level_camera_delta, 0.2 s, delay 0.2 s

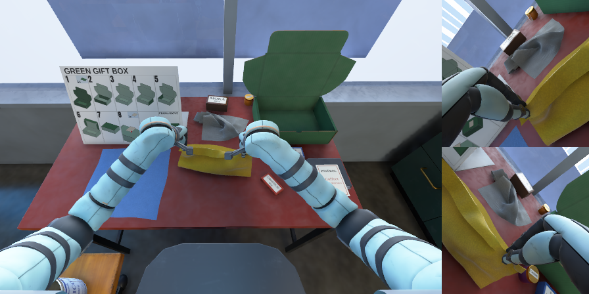R 74 536 359, 0 100 -6, -9 6 99, 0, tips 13 34 106, 14 46 106, 5 38 53. L -127 551 400, 1 100 0, -16 1 -99, 0, tips 13 -32 106, 16 -43 105, 5 -38 53. Base. Head 0 52. Camera 1464, 0 81 58, 100 0 0

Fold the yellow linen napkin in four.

R500477495506503500500t501518494i503484493m500500500 L488467474500491500500t500483494i501514494m500500500 B500500500
